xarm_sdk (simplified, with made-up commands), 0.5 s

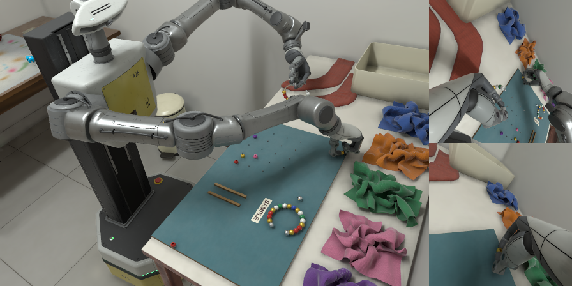R 816 144 11, 1 1 -100, 79 61 1, 0, tips 18 38 122, 19 62 123, 7 47 77, -11 44 68. L 603 308 139, 1 -98 -17, -58 -14 80, 1, tips 17 -39 134, 17 -63 135, 7 -49 68, -11 -47 60. Camera 888 -717 786, -41 64 -65, 89 45 -11
right.set_servo_cartesian([816.0, 143.7, 11.5, 179.1, 0.1, 127.5])
right.set_gripper_position(1)
right.move_thumb(17.7, 38.1, 121.8)
right.move_index(19.0, 61.7, 123.1)
right.move_middle(7.3, 47.2, 76.8)
right.move_ring(-10.7, 43.7, 68.4)
left.set_servo_cartesian([603.2, 307.9, 138.9, 102.2, -35.2, -6.8])
left.set_gripper_position(11)
left.move_thumb(16.6, -38.7, 134.0)
left.move_index(17.2, -63.2, 135.4)
left.move_middle(7.1, -49.1, 67.5)
left.move_ring(-11.1, -46.9, 60.4)

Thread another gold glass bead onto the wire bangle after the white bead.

right.set_servo_cartesian([810.8, 146.9, 43.6, 178.6, 0.5, 128.0])
right.set_gripper_position(0)
right.move_thumb(17.7, 45.6, 119.8)
right.move_index(20.0, 55.3, 120.5)
right.move_middle(7.3, 47.2, 72.2)
right.move_ring(-10.7, 44.3, 63.5)
left.set_servo_cartesian([603.4, 308.1, 138.9, 102.3, -35.2, -6.8])
left.set_gripper_position(0)
left.move_thumb(23.6, -53.7, 129.0)
left.move_index(20.0, -46.2, 128.4)
left.move_middle(7.0, -49.2, 67.5)
left.move_ring(-11.1, -47.0, 60.4)
